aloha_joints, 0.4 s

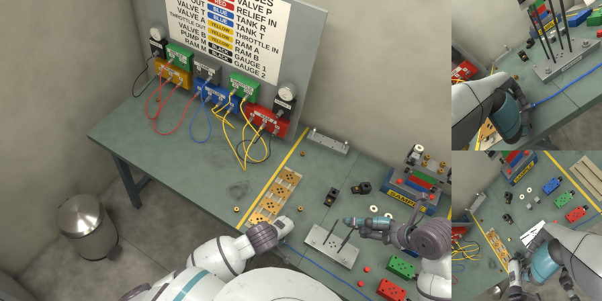R joints 59 34 -30 123 72 -97 129, 585 -15 1084, -14 90 -41, 39 -33 -86, 15, tips 21 33 153, 23 83 155, 8 54 93. L joints 18 27 -20 128 7 -79 28, 545 164 800, 4 -1 -100, -100 6 -4, 2, tips 24 -41 132, 28 -72 135, 9 -54 83. Torso joints 499. Base. Camera -13 57 2067, 50 32 -80, 56 -83 2
[0.310, 0.463, -0.344, 2.228, 0.129, -1.372, 0.495, 0.02, 0.024, -0.041, 0.132, 0.028, -0.072, 0.135, 0.009, -0.054, 0.083, 1.027, 0.594, -0.531, 2.148, 1.265, -1.696, 2.257, 0.13, 0.021, 0.033, 0.153, 0.023, 0.083, 0.155, 0.008, 0.054, 0.093, 0.499, 0.000, 0.000, 0.000]

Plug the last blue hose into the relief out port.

[0.315, 0.463, -0.343, 2.235, 0.133, -1.382, 0.494, 0.00, 0.025, -0.049, 0.129, 0.029, -0.064, 0.131, 0.009, -0.054, 0.081, 1.027, 0.594, -0.531, 2.147, 1.265, -1.696, 2.257, 0.13, 0.021, 0.033, 0.153, 0.023, 0.083, 0.154, 0.008, 0.054, 0.093, 0.499, 0.000, 0.000, 0.000]
